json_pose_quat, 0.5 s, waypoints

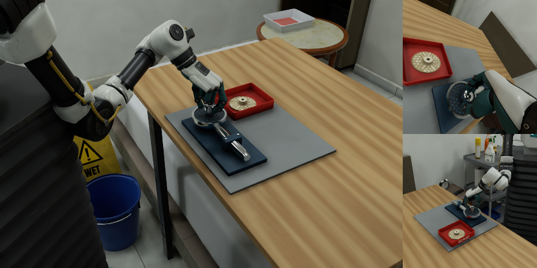R 457 -315 89, -1 1 -100, 10 -100 -1, 30, tips 16 24 124, 24 69 126, 6 69 125, -10 43 56, -22 42 51. Base. Camera -399 -722 696, 72 36 -60, 44 -90 -2
{"arm": {"position": [0.457, -0.315, 0.089], "rotation": [0.004, -0.999, -0.050, 0.005], "gripper": 0.030, "thumb": [0.016, 0.024, 0.124], "index": [0.024, 0.069, 0.126], "middle": [0.006, 0.069, 0.125], "ring": [-0.010, 0.043, 0.056], "little": [-0.022, 0.042, 0.051]}, "base": [0.000, 0.000, 0.000]}

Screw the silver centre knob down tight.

{"arm": {"position": [0.457, -0.317, 0.090], "rotation": [0.002, -0.802, -0.598, 0.002], "gripper": 0.033, "thumb": [0.016, 0.022, 0.124], "index": [0.024, 0.072, 0.126], "middle": [0.006, 0.071, 0.125], "ring": [-0.010, 0.041, 0.064], "little": [-0.022, 0.040, 0.057]}, "base": [0.000, 0.000, 0.001]}
